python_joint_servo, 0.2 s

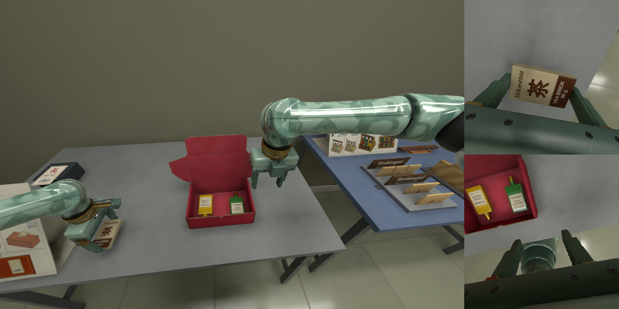R joints 108 37 -101 113 127 -99 104, 433 -137 242, 1 1 -100, 0 -100 -1, 65. L joints 81 70 -101 103 100 -79 -30, 417 394 63, 0 1 -100, -100 -1 0, 95. Torso joints 337. Base. Camera 151 -8 602, 76 -7 -65, -9 -100 0
right.servo_j([1.889, 0.647, -1.762, 1.965, 2.213, -1.722, 1.823])
right.gripper.move(0.065)
left.servo_j([1.406, 1.219, -1.756, 1.801, 1.744, -1.374, -0.530])
left.gripper.move(0.095)
torso.move(0.337)
base.move(0.000, 0.000, 0.000)

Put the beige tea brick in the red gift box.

right.servo_j([1.889, 0.649, -1.762, 1.966, 2.212, -1.722, 1.823])
left.servo_j([1.436, 1.226, -1.748, 1.833, 1.770, -1.420, -0.497])
left.gripper.move(0.089)
